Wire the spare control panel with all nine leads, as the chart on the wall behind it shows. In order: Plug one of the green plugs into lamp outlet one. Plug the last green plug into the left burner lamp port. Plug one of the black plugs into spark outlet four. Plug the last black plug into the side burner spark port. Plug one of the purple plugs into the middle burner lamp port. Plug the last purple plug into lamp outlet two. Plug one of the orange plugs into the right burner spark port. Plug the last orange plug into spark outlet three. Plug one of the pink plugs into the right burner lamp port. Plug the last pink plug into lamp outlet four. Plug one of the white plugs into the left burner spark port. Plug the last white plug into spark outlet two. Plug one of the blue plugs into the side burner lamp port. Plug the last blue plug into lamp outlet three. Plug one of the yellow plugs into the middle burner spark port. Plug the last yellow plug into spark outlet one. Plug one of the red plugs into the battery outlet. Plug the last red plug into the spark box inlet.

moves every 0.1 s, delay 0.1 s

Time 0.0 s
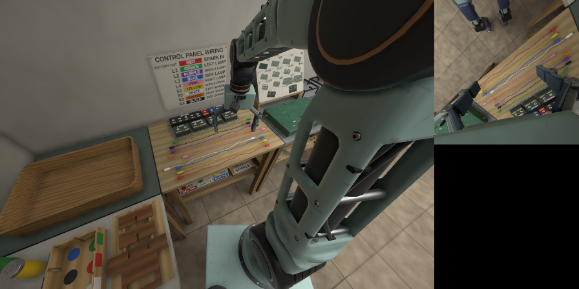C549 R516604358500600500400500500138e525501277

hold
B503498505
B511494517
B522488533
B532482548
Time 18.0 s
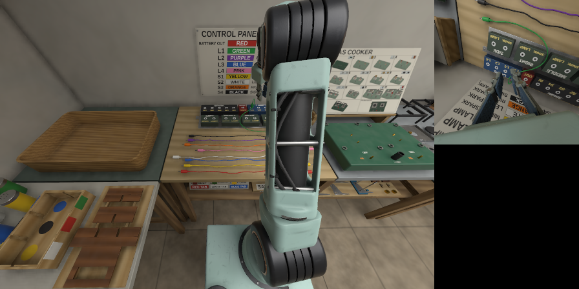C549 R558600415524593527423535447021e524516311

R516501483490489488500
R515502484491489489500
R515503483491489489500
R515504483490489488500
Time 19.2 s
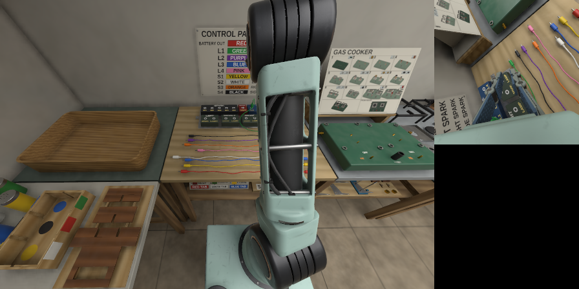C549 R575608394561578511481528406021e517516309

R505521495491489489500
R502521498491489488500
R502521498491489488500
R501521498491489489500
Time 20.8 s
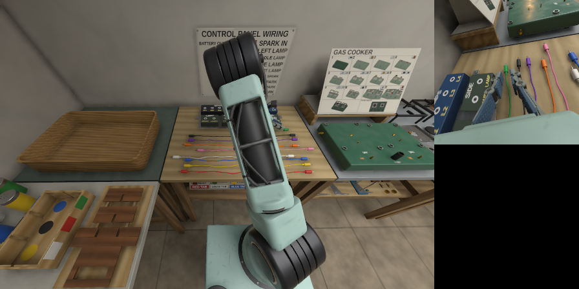C549 R583630393580558515519500402021e506530322

R521513504
R510513502
R502511501
R500508501
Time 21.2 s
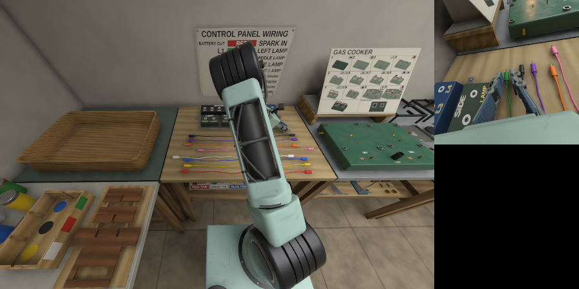C549 R591636394580558516519500402021e507534327

R500504500
hold
hold
R500503500500500500479
hold
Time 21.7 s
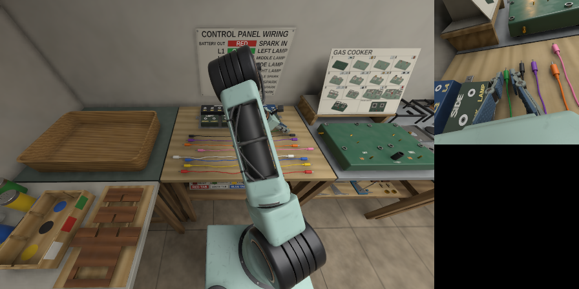C549 R591637395581557516519500402021e507535327

hold
hold
hold
hold
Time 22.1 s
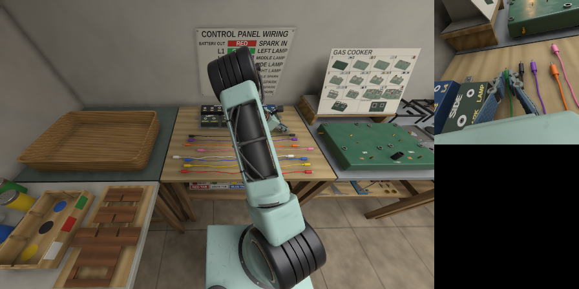C549 R591637394581557515519499402012e507535327

R499497502501501502500
R499486501503502504500
R500473500505505506500
R500465499507508509500
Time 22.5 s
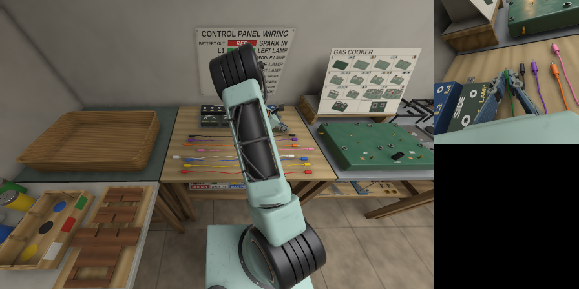C549 R591633394579559515517503401012e510530323

R499463500508511511500
R496463500508511511500
R489466501508511511500
R482469502509511511500
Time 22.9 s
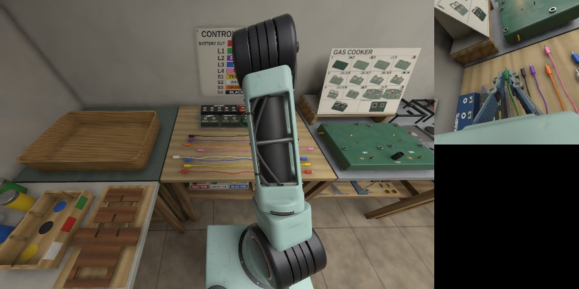C549 R589617394571569512500517401012e518519314

R475473503509511511500
R469478504509511511500
R468482505508511511500
R465483505508512511500
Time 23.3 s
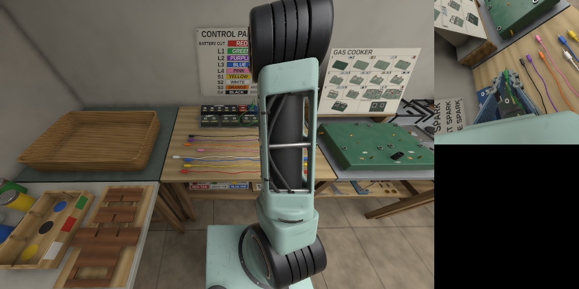C549 R578606396561579511480529406012e520515308

R465485504508511511500
R464488505509511511500
R464489505509511511500
R463491505509511512500
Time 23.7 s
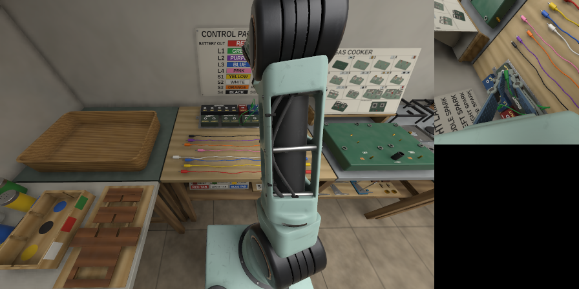C549 R562600398549586513459536416012e519513305

R462493506509511512500
R461496505509511512500
R462498505509511511500
R463498505509511511500
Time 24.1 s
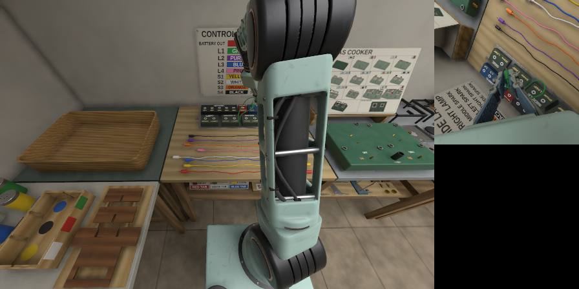C549 R545597401537591518440538430012e518511302

R462499506509511511500
R462500506509510511500
R461501505509510512500
R462500505509511512500
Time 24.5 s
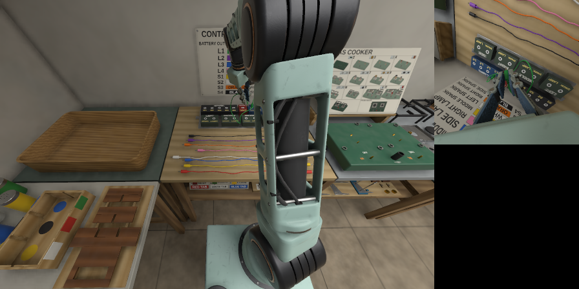C549 R529596404526593526423536447012e516510299

R462500506509511511500
R461500506508510511500e491499493
R462500505509510512500e490499493
R462501505509511512500e492499492
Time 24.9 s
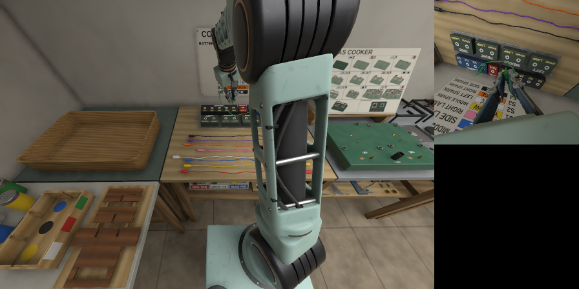C549 R512596406515592535411528465012e512510296

R464506505509511511500
R466515505509511511500
R474524504509511511500
R485531503509511512500
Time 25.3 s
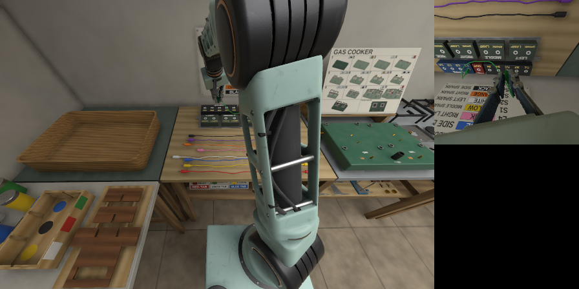C549 R497601409507589546403516484012e508510295

R493533501509510511500
R498532500508508509500
R500526500505506507500
R501520500503503504500
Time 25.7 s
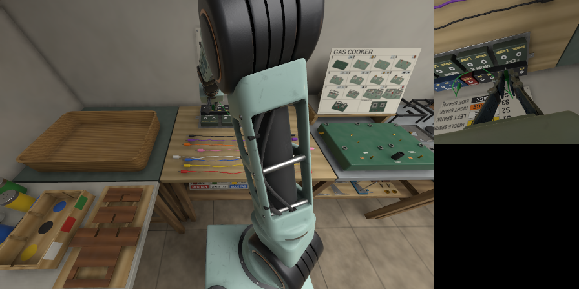C549 R494615409502583556400502499012e505511296

R501512500501501501500
R500506500
hold
hold
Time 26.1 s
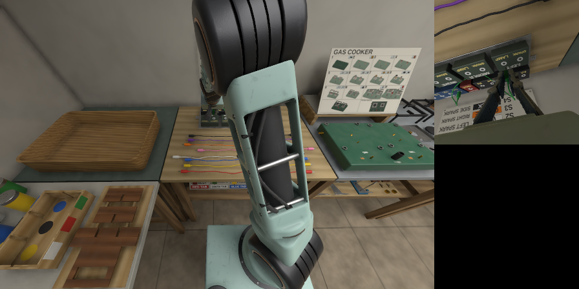C549 R494619409501582557400500501012e504512297

hold
R501502498
R501505497
R501506498
R501506499
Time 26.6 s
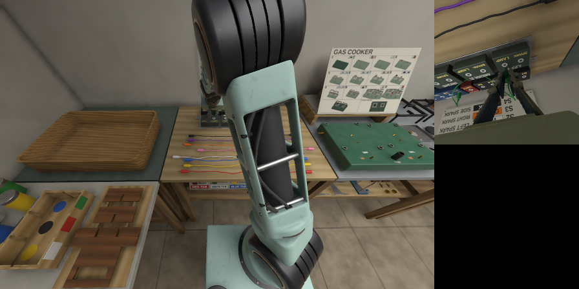C549 R494621409501582557400500501012e504512297

R501506499
R501506500
R500506500
R500505499
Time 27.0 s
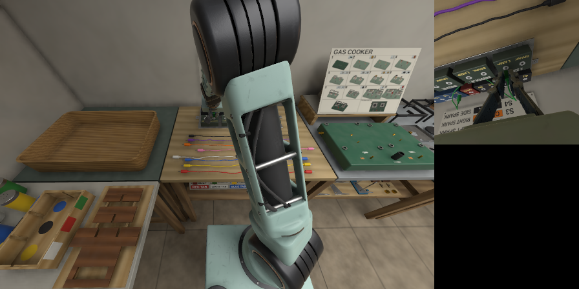C549 R494623409501582557400500501012e503513298

R500504499
hold
hold
R500507499
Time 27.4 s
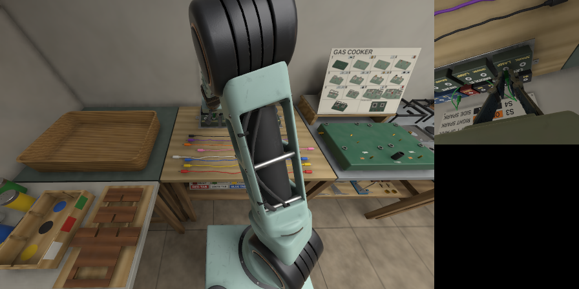C549 R494624409501582558400500501012e503513299

R500512499498500500500
R500515499497500500500
R500516499
R500516499497500500500
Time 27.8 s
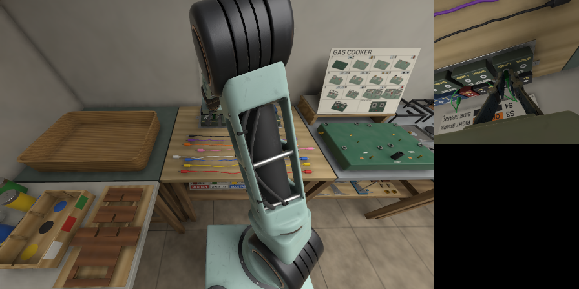C549 R494626409501582557400500501012e503514301

R501511498
R500505498498500500500
R500500499499501499500
R500498499
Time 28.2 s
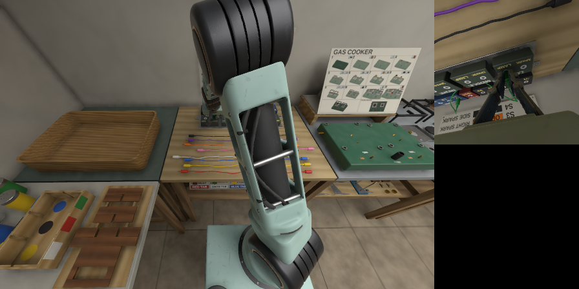C549 R494626409501582558400500502012e502514300

hold
R501500499
R501501499
R501502499
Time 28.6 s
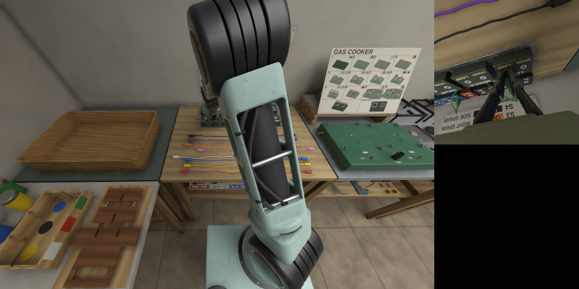C549 R494626409501582557400500502012e502514300

hold
hold
R501502499500500500510
R501502499500500500509
hold
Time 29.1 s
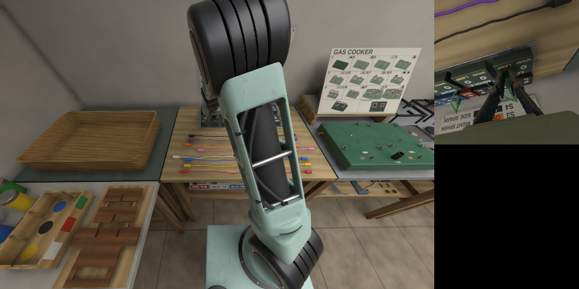C549 R495627408501582558400500502020e502514300

hold
R499499501
R499492504
R500484507
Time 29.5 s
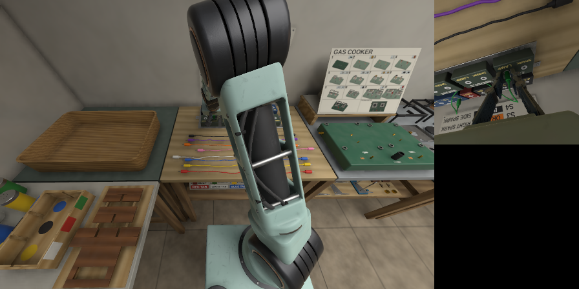C549 R494625409501582558400500502021e503514300

R501474499498498498500
R500467487496496496500
R500464479493493493500
R501468479490491490500
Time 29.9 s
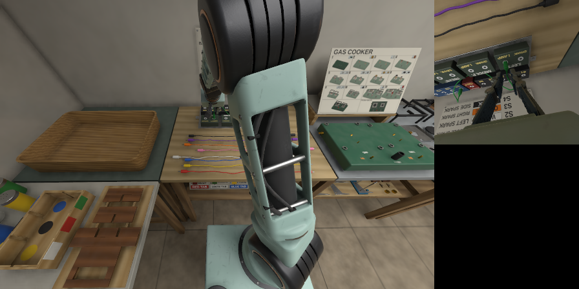C549 R494612405502585553400505496021e507509293

R503470481489490489500
R507472481489489489500
R517479483489489489500
R528490488488489489500
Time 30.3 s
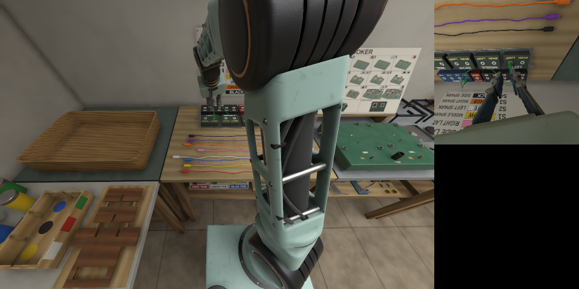C549 R498600397509591540404519478021e511506289

R534497493488489489500
R537501495489489489500
R537504496489490489500
R537505495489490488500
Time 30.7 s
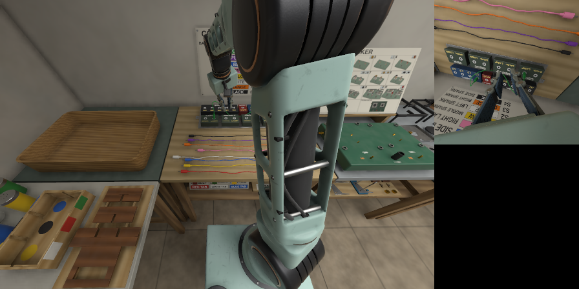C549 R514600394519595526413528458021e513508293

R536506496489489488500
R536506495489489489500
R536507496489490489500
R536507496489490489500
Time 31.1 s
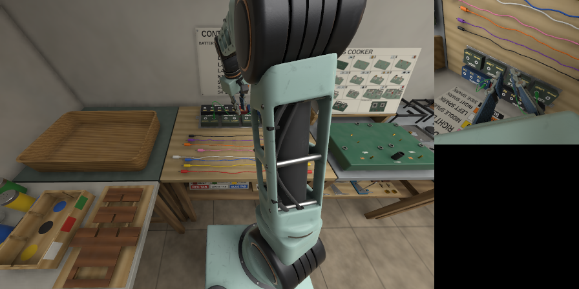C549 R529603392531594514427533440021e514510298

R535508496489489489500
R536508496490489488500
R535509496490489488500
R536509495489489488500e496507512
